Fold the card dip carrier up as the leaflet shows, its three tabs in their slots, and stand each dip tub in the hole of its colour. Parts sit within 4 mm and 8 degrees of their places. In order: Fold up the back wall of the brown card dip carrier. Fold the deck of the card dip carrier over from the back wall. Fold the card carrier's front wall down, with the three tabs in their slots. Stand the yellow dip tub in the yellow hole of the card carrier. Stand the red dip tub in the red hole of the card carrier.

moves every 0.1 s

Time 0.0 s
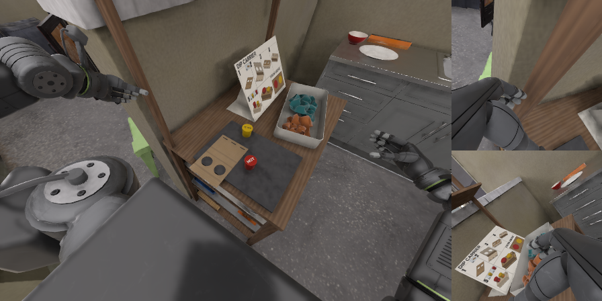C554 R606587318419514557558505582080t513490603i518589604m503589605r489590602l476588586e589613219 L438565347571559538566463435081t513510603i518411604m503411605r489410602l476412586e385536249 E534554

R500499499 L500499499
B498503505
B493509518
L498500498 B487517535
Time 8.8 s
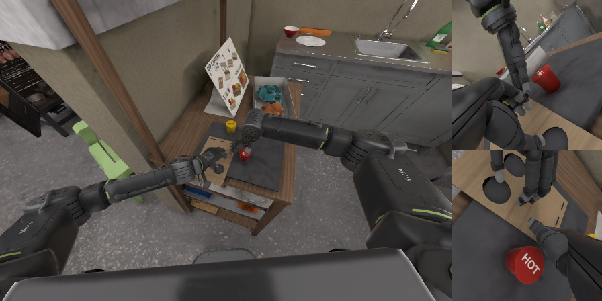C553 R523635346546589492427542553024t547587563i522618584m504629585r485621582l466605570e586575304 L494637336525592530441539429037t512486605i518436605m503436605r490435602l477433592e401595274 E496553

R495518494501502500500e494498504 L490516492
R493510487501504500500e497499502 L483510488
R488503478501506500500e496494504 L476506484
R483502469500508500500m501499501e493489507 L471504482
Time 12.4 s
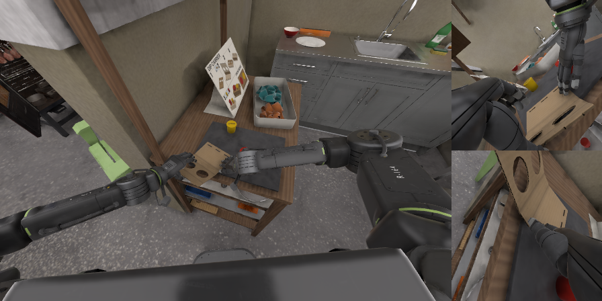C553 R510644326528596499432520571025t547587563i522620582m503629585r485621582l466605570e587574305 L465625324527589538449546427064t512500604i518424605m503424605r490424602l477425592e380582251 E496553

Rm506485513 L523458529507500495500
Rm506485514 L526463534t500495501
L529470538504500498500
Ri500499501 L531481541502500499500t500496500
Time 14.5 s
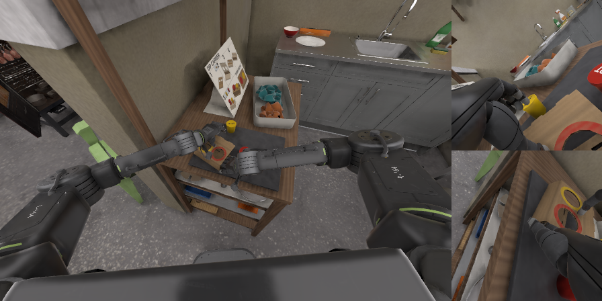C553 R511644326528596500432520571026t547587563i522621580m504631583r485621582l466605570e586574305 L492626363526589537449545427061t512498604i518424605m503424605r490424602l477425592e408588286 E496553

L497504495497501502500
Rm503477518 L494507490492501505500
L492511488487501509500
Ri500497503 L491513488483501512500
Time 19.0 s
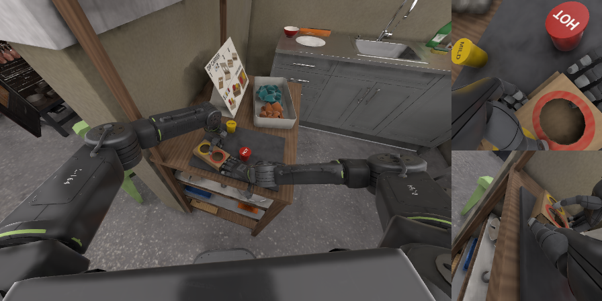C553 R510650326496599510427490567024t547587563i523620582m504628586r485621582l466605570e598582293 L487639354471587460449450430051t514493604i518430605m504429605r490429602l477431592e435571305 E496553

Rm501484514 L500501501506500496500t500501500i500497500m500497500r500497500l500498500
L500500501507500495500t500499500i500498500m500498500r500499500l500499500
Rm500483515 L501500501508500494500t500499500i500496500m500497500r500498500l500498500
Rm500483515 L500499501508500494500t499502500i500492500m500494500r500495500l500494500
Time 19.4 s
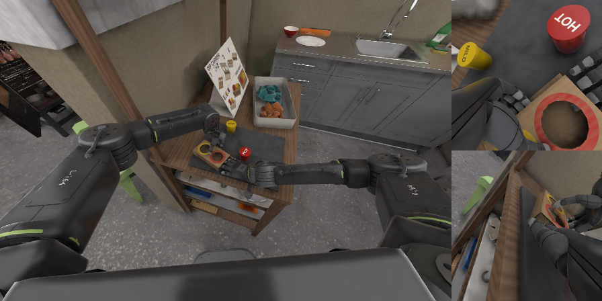C553 R510650326496599510427490567025t547587563i523621582m504629586r485621582l466605570e598582292 L487639355475590465447457427056t514497604i518429605m504427605r489427602l477429592e432571304 E496553

L501499501508500494500t499503500m500495500l500493499
L501499501507500494500t498502500i500496500m500497500l500496499
Ll500498499
Lt498500501m500500501l499497499
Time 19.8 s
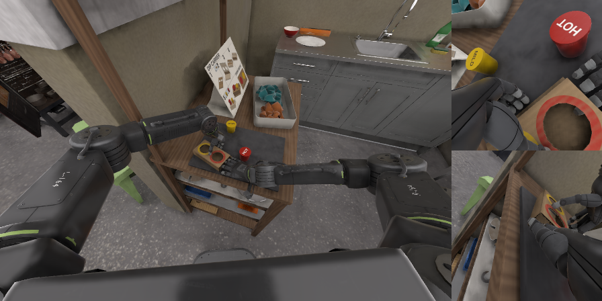C553 R510650326496599510427490567025t547587563i523620582m504629586r485621582l466605570e598582292 L488638356480594472445465424066t514501604i518422605m504422605r489423602l478425592e428571303 E496553

Lt498499501
Rm501484514 Lt498498501
Lt498497500
Lt498496500
R502502498m500484514
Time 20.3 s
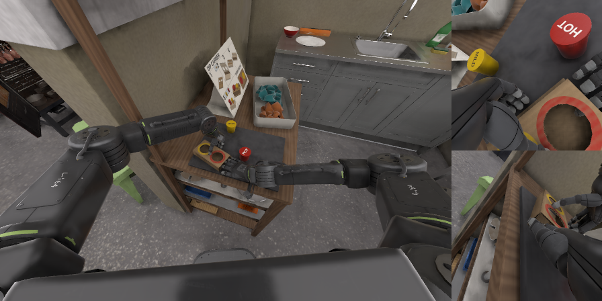C553 R510650326496599510427490567025t547587563i523620582m504629586r485621582l466605570e598582292 L488638356480594472445466424066t513501604i518422605m504422606r489423602l477421590e428572303 E496553

R503498498 L498503499t498496500
R508494494 Lt498495500e499499500
R516491488
R522485484499501499500 L499498499504500498500t497494501
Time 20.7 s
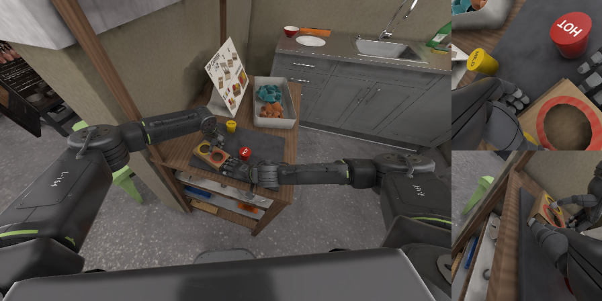C553 R513648324497600509427492568021t547587563i523620582m504621594r485621582l466605570e600580292 L488638356480594472445466424066t513501604i518422605m504422606r489423602l477421590e428571303 E496553

R525476484m500487510e524479486 L498490498508500495500
R520463492499504501500m500495503e522475489 L496482497513500491500t497493501
R512451503499508503500m500507494e518472494 L493475495517501487500
R505445515498513506500m500513490e511474499 L486472490519501485500t501500500
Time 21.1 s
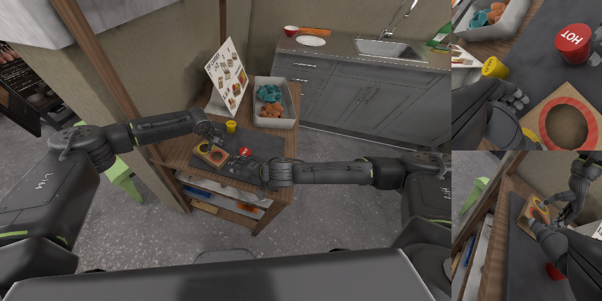C553 R519637322496600509431491571019t547587563i523620582m504617597r485621582l466605570e607574287 L487633355489598485443481420060t510495605i518422605m504422606r489422602l477421590e420569301 E496553

R501444524498516508500m500511491 L477472484520501485500t502503500
R498454533498520511500m500508492 L469474478519500485500
R497469542497525513500m500505494 L464476475519500485500
R496484549497530515500 L461477473518500485500
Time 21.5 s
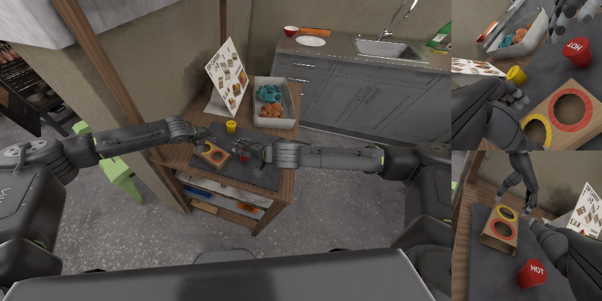C553 R518623333486599508450486585024t547587563i523620582m504627587r485621582l466605570e609568288 L478626350504600507442508419063t512498605i518422605m504422606r489422602l477421590e402570291 E496553

R496494553497532517500 L459477473518501486500
R496498555498534518500e480517514 L459478472518501486500
R496500556498534518500 L459478473518501486500
R496500556498534518500 L461479473518500487500
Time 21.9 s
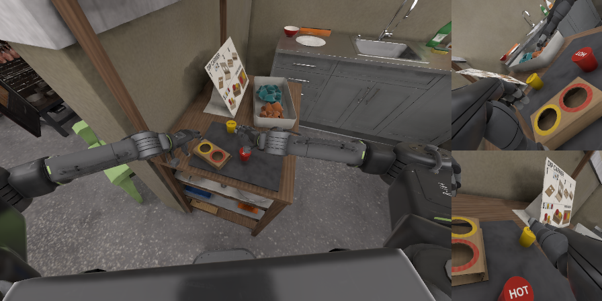C553 R517622350471595511486484598025t547587563i523620582m504628586r485621582l466605570e603573292 L467619343519595526444532423063t512498605i518422605m504422606r489422602l477421590e386571273 E496553

R496501556498534518500 L463480475517500487500
R496502556497535518500 L467483478515500489500
R496501556498535518500e464518518 L473486481512501491500
R496502555498535518500 L481490486508501494500
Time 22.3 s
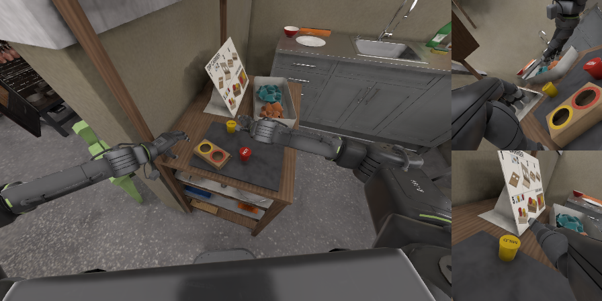C553 R515622368459589521524489596025t547587563i523620582m504628586r485621582l466605570e594579297 L457613337529587540449550430063t512498605i518422605m504422606r489422602l477421590e378571256 E496553

R496501554498534517500 L489494491505501497500
R496502549498531516500
R496501541498526513500
R498501529499519510500
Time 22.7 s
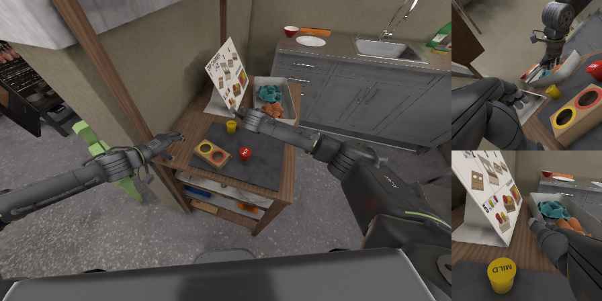C553 R513622384453582532554499584025t547587563i523620582m504628586r485621582l466605570e582583302 L455612336531585543449553432063t512498605i518422605m504422606r489422602l477421590e376571252 E496553

R499500516
hold
hold
hold
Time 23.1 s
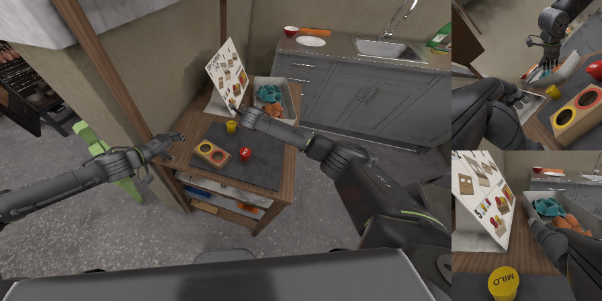C553 R513622387453581535560500580025t547587563i523620582m504628586r485621582l466605570e578584304 L455612336531585543449553432063t512498605i518422605m504422606r489422602l477421590e376571252 E496553

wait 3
R501500499
L502499499
R502499500
hold
hold
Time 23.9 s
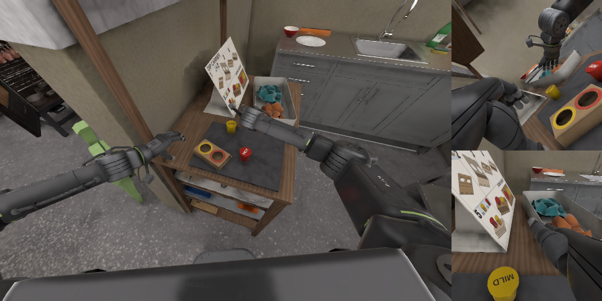C553 R513623387453581535560500580025t547587563i523620582m504628586r485621582l466605570e578584304 L455612336531585543449553432063t512498605i518422605m504422606r489422602l477421590e376571252 E496553

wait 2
Rt503499500i499499501m500499501
Rt516484509i497492508m499485512r500494506l500499501
Rt518460525i493481516m499440518r502458520l502482514
Rt500436537i491473519m501415492r505423504l509448514
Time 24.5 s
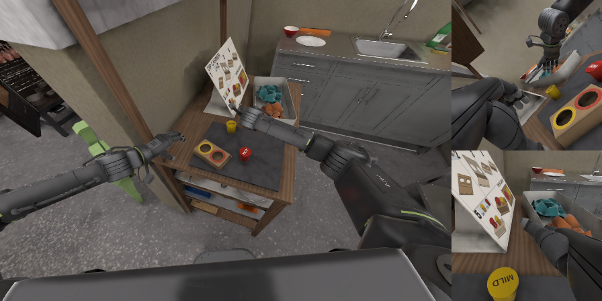C553 R513623387453581535560500580024t560574571i519613589m503609600r485611591l467601574e578584304 L455612336531585543449553432063t512498605i518422605m504422606r489422602l477421590e376571252 E496553

Rt464423534i493477514m502428467r506422471l515432489
Rt451437519i497485507m504464462r505453456l512448469
Rt463464506i499493503m502493480r502486467l510478466
Rt482482497m500498494l505498483
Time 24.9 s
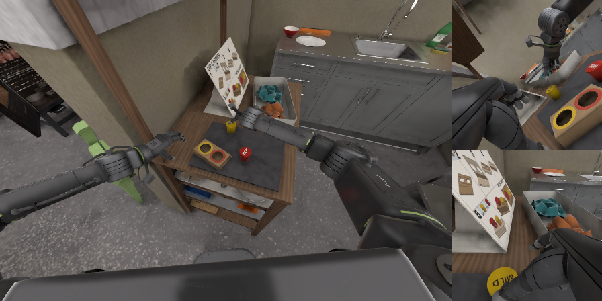C553 R513623387453581535560500580054t521497605i513590603m505537567r492534559l481533557e578584304 L455612336531585543449553432063t512498605i518422605m504422606r489422602l477421590e376571252 E496553

Rt494492498m500500496l501500494
Rt495496498r500500499
R500501499t496504501i500498501l500500499
R496507502i500496501
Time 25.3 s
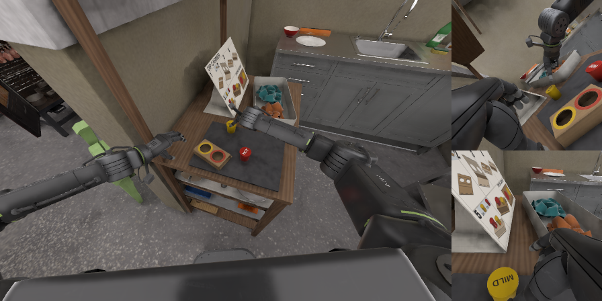C553 R513623387453581535560500580059t514491603i513588604m505537563r492534556l482533551e578584304 L455612336531585543449553432063t512498605i518422605m504422606r489422602l477421590e376571252 E496553

R492515505t499507501i500494501e486503504
R488521508t500507501i500495501
R487524509t500505500i500498500
R487523509t500504500i500501499
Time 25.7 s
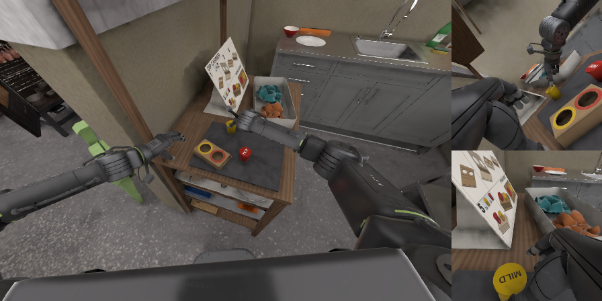C553 R510628389453581535560500580046t513499605i513578607m505537563r492534556l482533550e573586305 L455612336531585543449553432063t512498605i518422605m504422606r489422602l477421590e376571252 E496553

R489520507t500503500i500502499
R493513505t500503500i500503499
R497507502
Rt500499500i500506499
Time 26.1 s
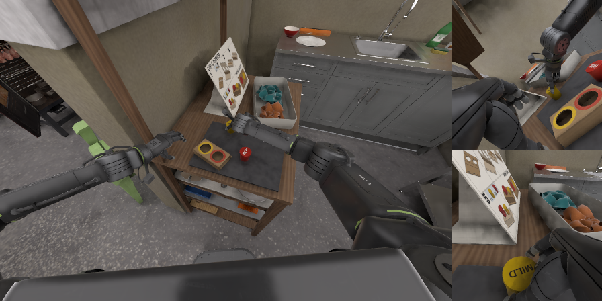C553 R507633391453581535560500580042t513502605i513577607m505537563r492534556l482533550e568588305 L455612336531585543449553432063t512498605i518422605m504422606r489422602l477421590e376571252 E496553

Rt500504500i500502499m500500499r500500499l500500499
Rt499500500i500506499r500501500
Rt500506500i500499499r500501500
Rt500509500i500495499r500500501
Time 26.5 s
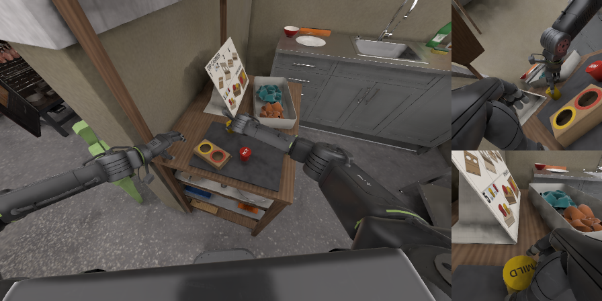C553 R507634392453581535560500580040t513505605i513578607m505537562r492534555l482533550e568588305 L455612336531585543449553432063t512498605i518422605m504422606r489422602l477421590e376571252 E496553

Ri500494499
Rt500502500
Rt500501500i500496499l500500501
Rt500502500i500492500
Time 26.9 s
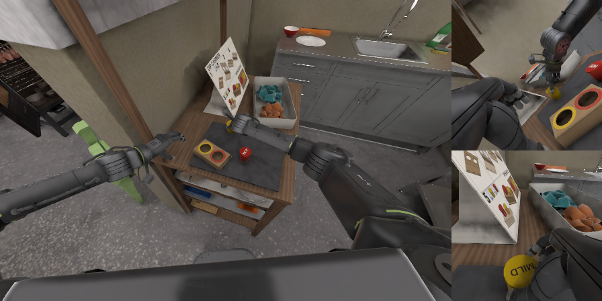C553 R507634392453581535560500580031t513510605i513572606m505537562r492534556l482533550e568588305 L455612336531585543449553432063t512498605i518422605m504422606r489422602l477421590e376571252 E496553

Ri500497500
Rt500501500i500500499r500500499l501500500
Rt500506499i500497499m500499499r500500498l501500499
Rt501511499i501491500m500500497r500500497l501500498
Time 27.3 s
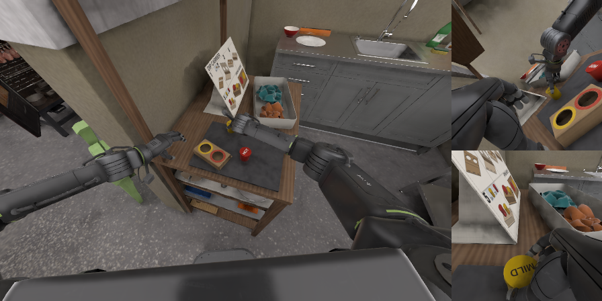C553 R507634392453581535560500580030t513511605i513571605m505537561r492534555l482533550e568588305 L455612336531585543449553432063t512498605i518422605m504422606r489422602l477421590e376571252 E496553

Ri501489500
Rt501513498i501486499m500500497r500500497l501500498
Rt500512498m500500497l501500498
R501497499r500500498
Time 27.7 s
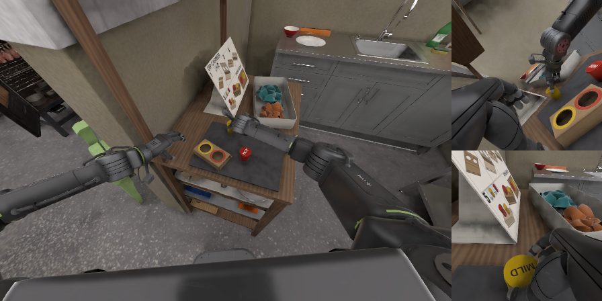C553 R507634392453581535560500580028t513512605i513570605m505537557r492534552l483533547e568588305 L455612336531585543449553432063t512498605i518422605m504422606r489422602l477421590e376571252 E496553

R500485498m500500497r500500498l500500498
R499470497500498500500t501513498i501488499r500500498l500500498
R493463489500494500500e512485505
R485465479500490500500m500500498r500500498l500500498
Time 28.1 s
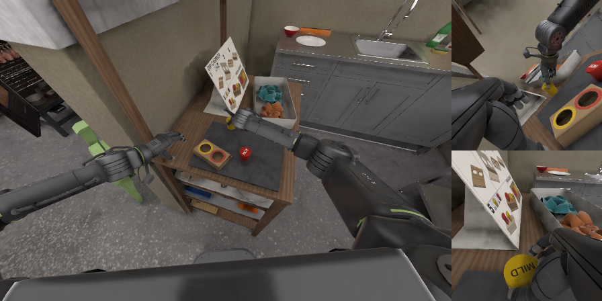C553 R505626390452581534558500582028t512512604i513570605m505537555r492533550l482533545e570585306 L455612336531585542449553432063t512498605i518422605m504422606r489422602l477421590e376571252 E496553

R474475467500486500500
R466486457500483500500
R460493450500481500500m500501499r500501499l500501499
R457497447500479500500e503504497
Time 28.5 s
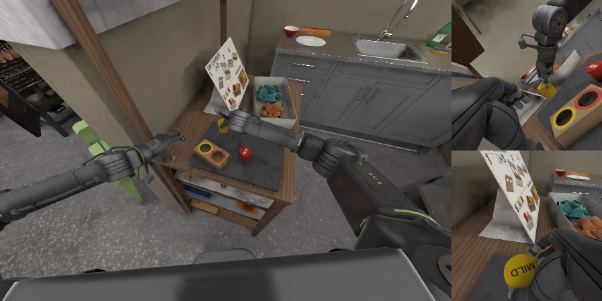C553 R495621377447581525543500590028t512512604i513570605m505537553r492534548l482534544e573584305 L455612336531585542449553432063t512498605i518422605m504422606r489422602l477421590e376571252 E496553

R456499446500479500500e500503498
R457500447500479500500e497503499
R461503452500481500500t502513498r499501499l500501499e495505499
R468506460499484500500e494506499
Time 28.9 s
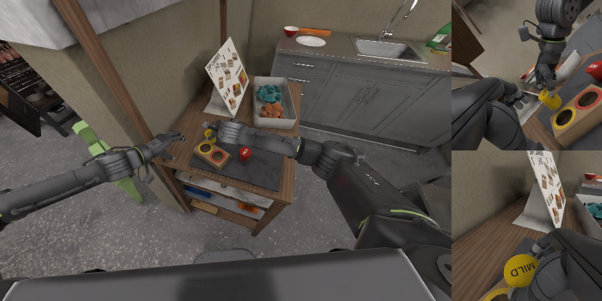C553 R482621362443581514523499597029t512512604i513570605m505538553r492535548l482535543e573586305 L455612336531585543449553432063t512498605i518422605m504422606r489422602l477421590e376571252 E496553

R479505473499489501500e495505499
R489503484e497503499
Re499501500
hold
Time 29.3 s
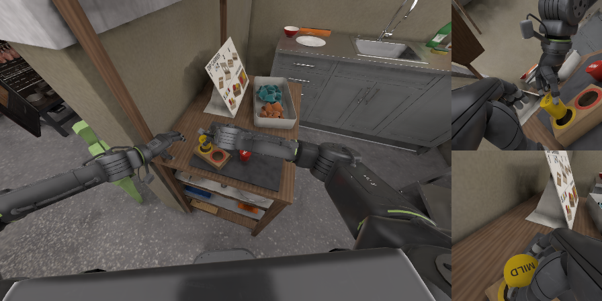C553 R478623356442581509516500599029t513512604i513570605m505538553r491535547l482535543e572587304 L455612336531585543449553432063t512498605i518422605m504422606r489422602l477421590e376571252 E496553

hold
hold
R501507498
R500514497
R500521497
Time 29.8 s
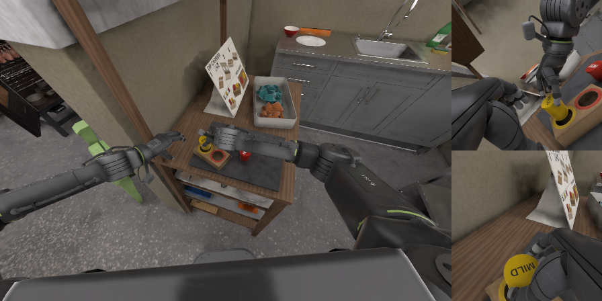C553 R478624356441581509516501599029t513512604i513570605m505538553r491535547l482535543e572588304 L455612336531585543449553432063t512498605i518422605m504422606r489422602l477421590e376571252 E496553

R500523498
R501522499
R501519499t501509499i500491499r500501500
R502513499t500503500i500497500
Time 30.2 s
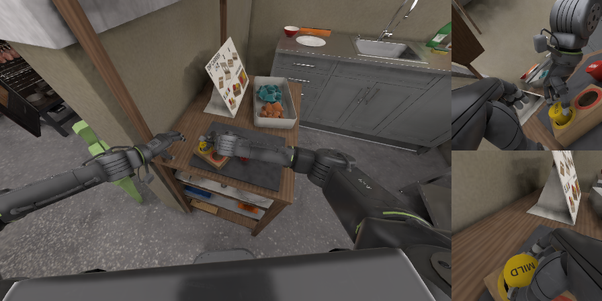C553 R477631356441581509516501599029t513512604i513570605m505538553r491535547l482535543e571591302 L455612336531585543449553432063t512498605i518422605m504422606r489422602l477421590e376571252 E496553

Rt500499500i500501500r500499500
Rt500499500r500499500
Rt500498500i500502500
R501500499t500498500i500502500
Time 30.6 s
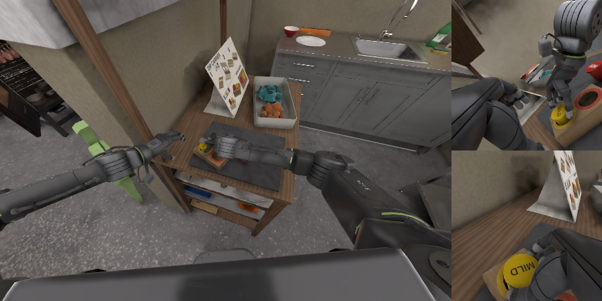C553 R477633356441581509516500599032t513510605i513572605m505538553r491535547l482535543e571592302 L455612336531585543449553432063t512498605i518422605m504422606r489422602l477421590e376571252 E496553

Rt500493500i500505500m500500501r500500501l500500501
Rt500494500m500499505r500500503l500499503
Ri500501500m500498506r500499503
Rm500499506r500499506l501498505
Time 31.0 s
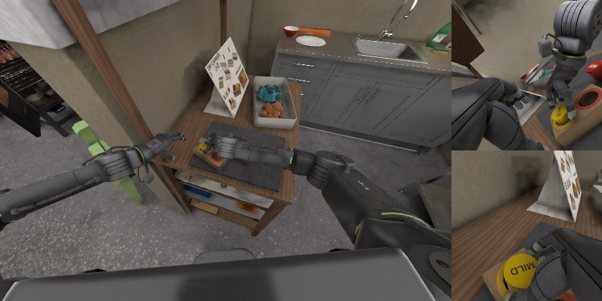C553 R477633356441581509516500599039t513504605i513576605m505537557r491534550l481534545e570592302 L455612336531585543449553432063t512498605i518422605m504422606r489422602l477421590e376571252 E496553

Rm500500505l500500503
Rl500500503
Rr500500502
Rl501499502
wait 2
